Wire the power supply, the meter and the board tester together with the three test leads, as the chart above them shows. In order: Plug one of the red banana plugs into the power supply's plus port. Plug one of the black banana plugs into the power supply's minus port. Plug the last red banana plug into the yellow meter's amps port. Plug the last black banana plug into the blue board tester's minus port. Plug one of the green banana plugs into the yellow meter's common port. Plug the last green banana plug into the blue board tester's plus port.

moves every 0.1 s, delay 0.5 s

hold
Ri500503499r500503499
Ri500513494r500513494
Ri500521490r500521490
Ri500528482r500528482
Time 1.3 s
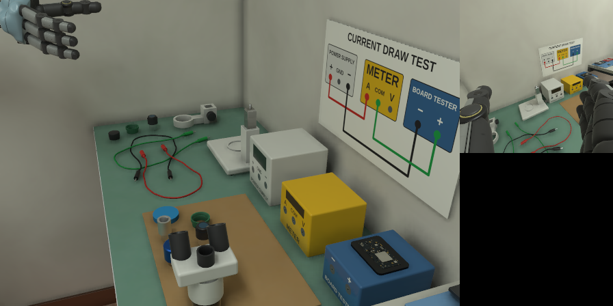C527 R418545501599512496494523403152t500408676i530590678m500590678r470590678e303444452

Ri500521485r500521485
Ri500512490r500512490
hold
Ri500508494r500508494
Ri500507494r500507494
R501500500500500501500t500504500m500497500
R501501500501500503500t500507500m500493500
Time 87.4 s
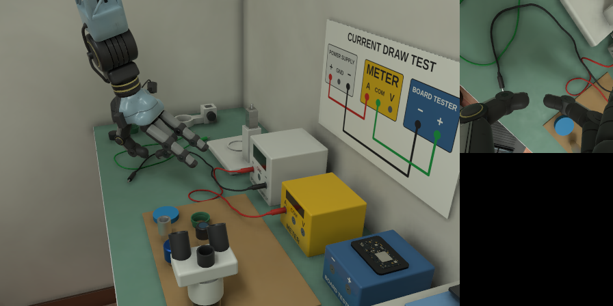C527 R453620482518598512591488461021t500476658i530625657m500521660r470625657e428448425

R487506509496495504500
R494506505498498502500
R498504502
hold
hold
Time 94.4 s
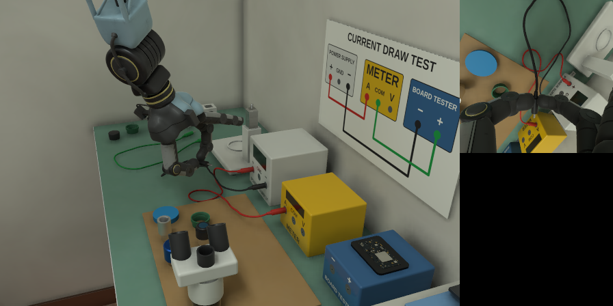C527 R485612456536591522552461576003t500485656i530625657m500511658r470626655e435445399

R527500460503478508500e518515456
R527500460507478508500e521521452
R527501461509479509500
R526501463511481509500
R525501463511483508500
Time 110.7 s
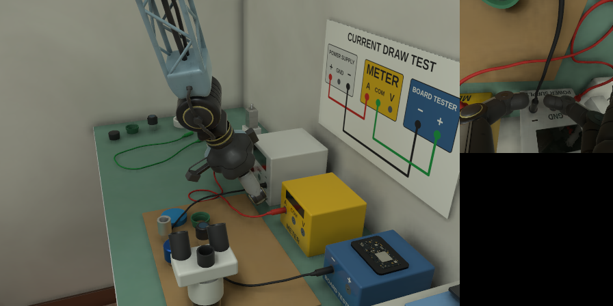C527 R512631460537587532463482591021t500476657i530625657m500521660r470625657e455468396

R490482505495495499500e481479521
R487482513494493499500
R485484521493491498500
R483485527492489497500
R481490535492487496500
R481494541493486496500
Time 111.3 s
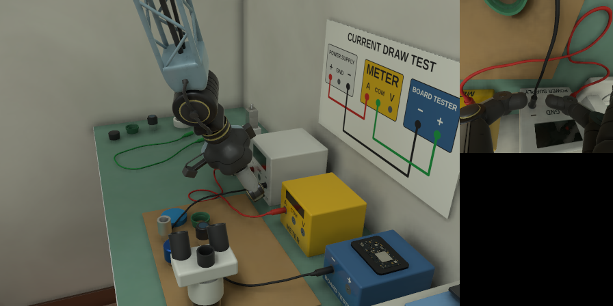C527 R510628459536587532461483591027t500474657i530625657m500525660r470625657e452463396

R479498546494485496500
R478499550495485495500
R477500552496484495500
R476500552496483495500
R476500551497483496500
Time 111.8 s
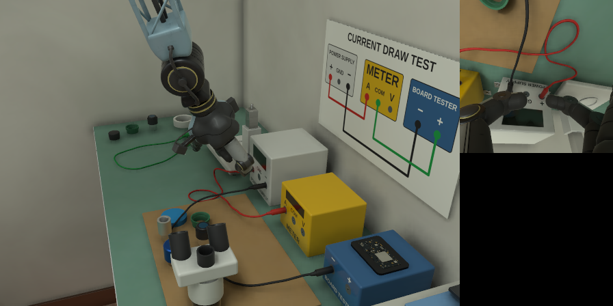C527 R503619469535589528446495584028t500473657i530625657m500525660r470625657e439454416

R476499551497483497500
R477500551495483498500
R478499552494483499500
R477499553492483502500e472513537
R478500552490483505500e471517539
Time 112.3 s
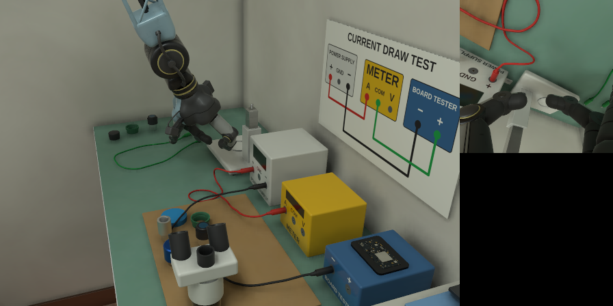C527 R492619494534589529425507566029t500473657i530625657m500525660r470625657e426455439

R479500551488483507500
R480502549486483508500
R484505543486484509500
R486509536487486509500
R489511527489489509500
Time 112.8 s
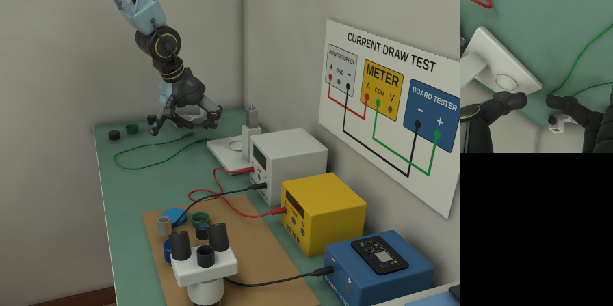C527 R479619524526592530408515535029t500473657i530625657m500525660r470625657e414460456

R492511519491492507500
R496510511494494505500
R498510506496496503500
R500506502
R500503500
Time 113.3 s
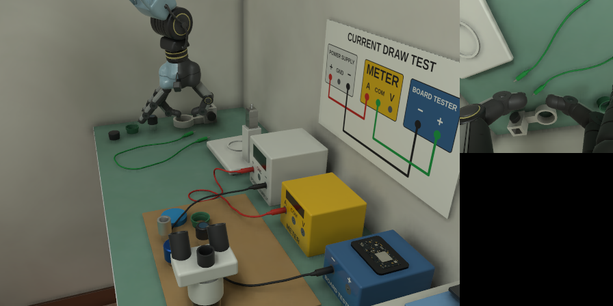C527 R469621548505599512400505503029t500473657i530625657m500525660r470625657e407476474

hold
hold
R500501500
R500505501t500497500m500502500
R502511501500499500500
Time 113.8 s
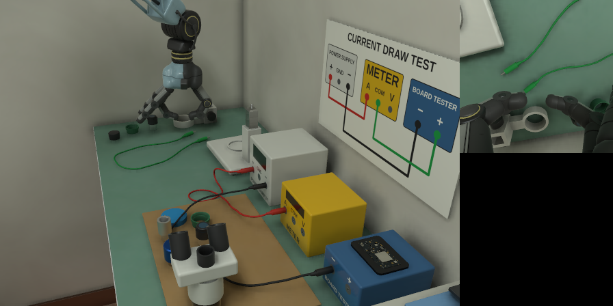C527 R466626553496600501400496493029t500473657i530625657m500525660r470625657e410490479

R503520502500498500500e503517505
R503526503500498500500e504522506
R502526502e505522506
R502522501501499500500e504517504
R501515500
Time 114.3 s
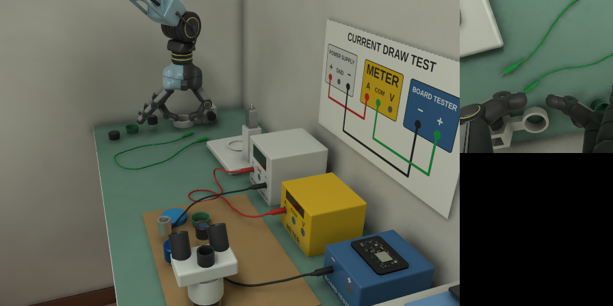C527 R466626553496600501400496493029t500473657i530625657m500525660r470625657e410490479

R500510500
R500504500500500500500
R500503500
Rt500499502
hold
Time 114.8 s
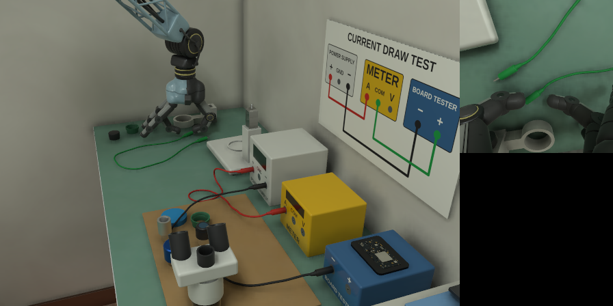C527 R467638555495600501401496491033t500471657i530625657m500527660r470625657e412500481

Rt500501502m500499500
Rt500504502m500496501
hold
Rm500495500
Rt500503501m500495500
Rm500495500
Rm500495500
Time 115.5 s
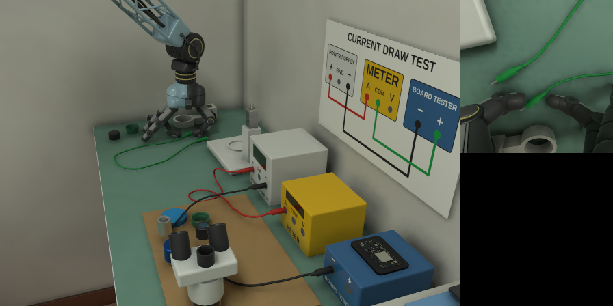C527 R468640555496600501401496490032t500472656i530625657m500527660r470625657e412502482

Rt500503501m500495500
Rt500503501m500495500
Rt500504501m500500499
Rt500499500m500499499
Rt500506497i500497502m500488493r500496503
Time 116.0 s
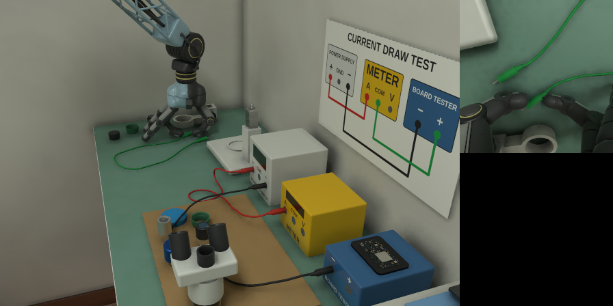C527 R468640555496600502401496490022t500475657i530625657m500521660r470625657e412502482

Rt500514492i500494505m500475485r500493506
Rt500519490i500493506m500470479r500493506
Ri500492506m500478486r500492506
Rt500518491i500492506m500475484r500492506
Ri500492506r500492506
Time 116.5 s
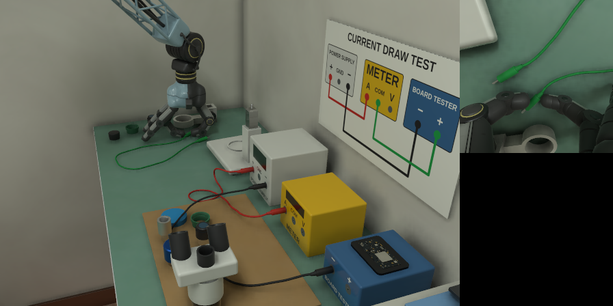C527 R468640555496600502401496490016t500478657i530625657m500517660r470625657e412502482

Ri500492505m500474482r500492505
Ri500492505r500492505
Ri500502498m500473480r500502498
Ri500513490r500514489
Ri500517486r500517486
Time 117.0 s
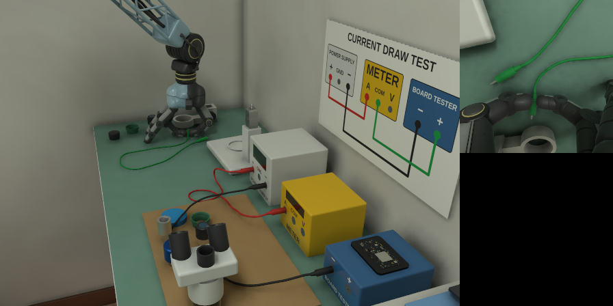C527 R468641555495600501401496490004t500482655i530616664m500510657r470615664e413502482

Ri500515487r500514488
Ri500505495r500506495
Ri500499501r500500501
Ri500497503
hold
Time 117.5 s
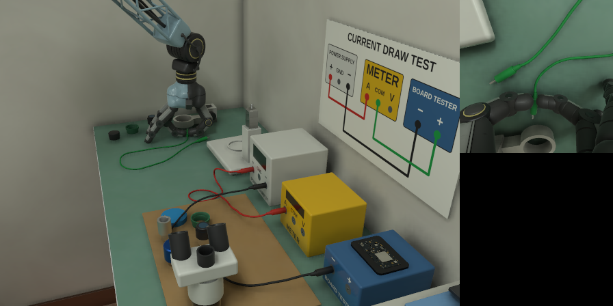C527 R467640555495600501401495490003t500483655i530616664m500510658r470615664e413502482

hold
hold
R500495499
R500487499
R500479500
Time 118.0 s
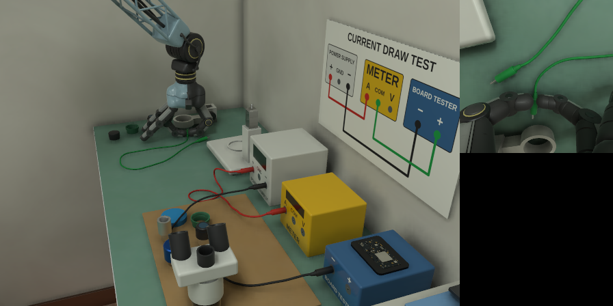C527 R468640555495600501401496490003t500483655i530626656m500510658r470626656e413502482

R500479500
R500487500
hold
hold
hold
R500497497501501500500
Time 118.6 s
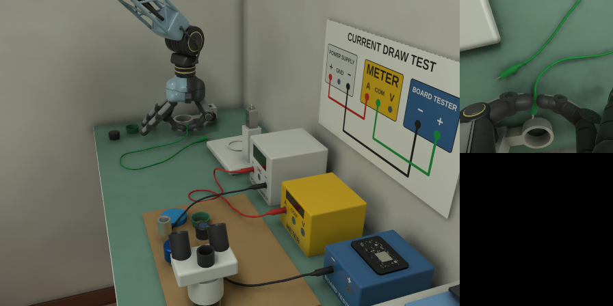C527 R467635555496600501401496490003t500483656i530625656m500510658r470626656e412498481

R501493494502502499500
R502486489505504498500
R502480485507506497500
R503474479509508496500
R504471474510509495500
R505472467511511494500e494449471
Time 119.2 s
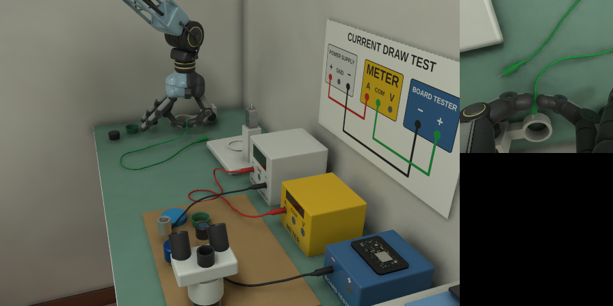C527 R467632554495600502401496491003t500483656i530625656m500510658r470626656e412495480

R506475462511512494500
R507480458510512494500
R508486455509512494500
R508493452508512494500
R508498450507513494500
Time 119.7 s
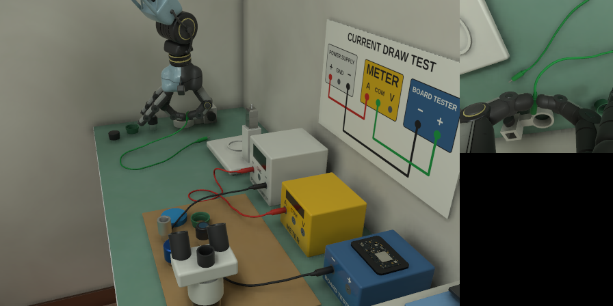C527 R469622546503599515400503502003t500483656i530625657m500510658r470626656e411475471

R509500449505513496500
R510500449503512497500
R511500450502512498500
R512500450502512500500
R514501451501512501500
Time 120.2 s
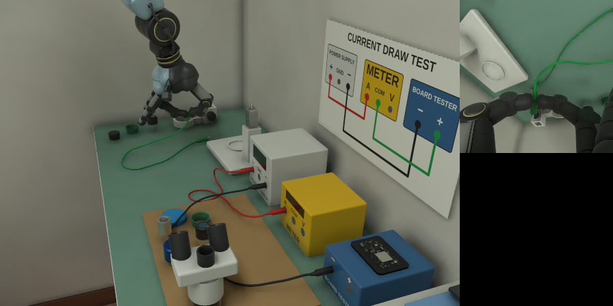C527 R473612524520593530404512526003t500483656i530625657m500510658r470626655e412455453

R516500451501512502500
R517500452501512503500e518495467
R519500451501512504500e520496464
R520500451502511505500e520497462
R519500454503510507500e519498459
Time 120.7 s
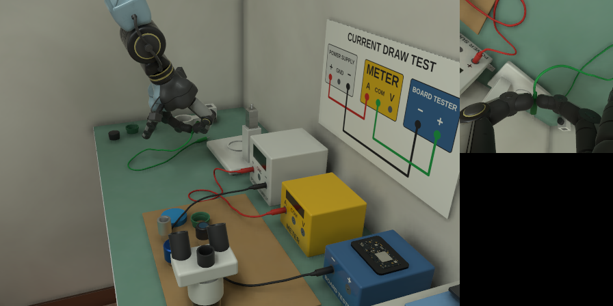C527 R478612497532590530413515548003t500483656i530625657m500510658r470626655e419448437

R518500456503509509500
R519500459503509510500
R519499462505508512500
R521500462506507514500e521508452
R524501460507507515500e521511455
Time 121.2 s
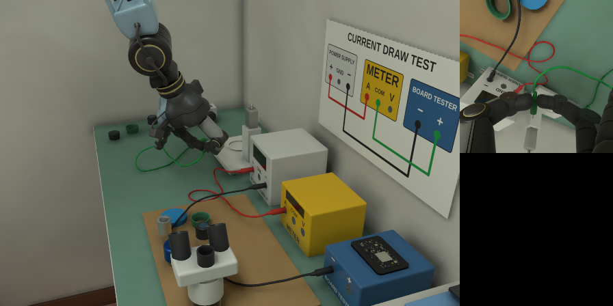C527 R487612471533591526425509566003t500483656i530625657m500510658r470626655e428445420

R527502461509508518500e523517456
R529504461511508520500e527525455
R531509462512507521500e531535454
R529514466512507520500
R524517473510506518500
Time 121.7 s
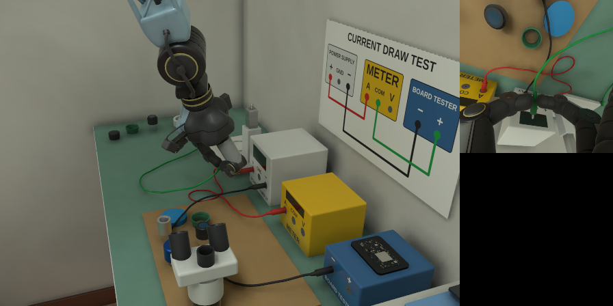C527 R496612450519594528437490577003t500483656i530625657m500510658r470626655e438447397

R519519479509505515500
R513519486507503511500
R508517490505502508500
R504512495503501504500
R502507498501501502500
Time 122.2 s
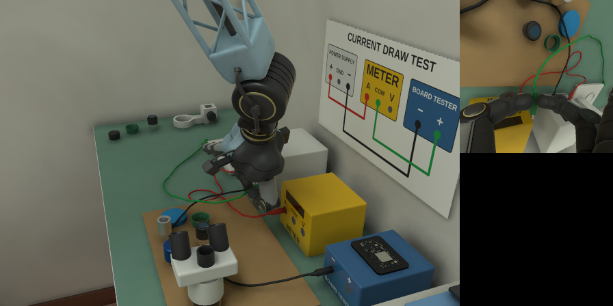C527 R509615432495590543454459579003t500483656i530625657m500510658r470626655e452461374

R500503500
hold
R500500500500500499500
hold
hold
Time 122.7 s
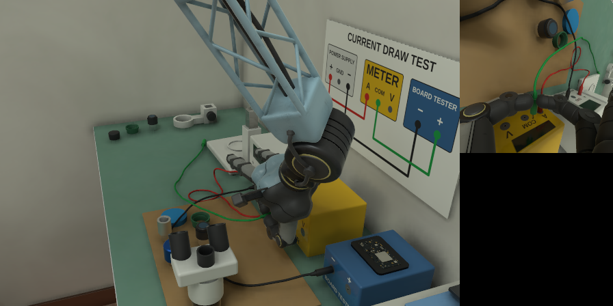C527 R517624423479580556471440575003t500483656i530625657m500510658r470626655e461478365

hold
hold
R500501501
R501504501
R502507502
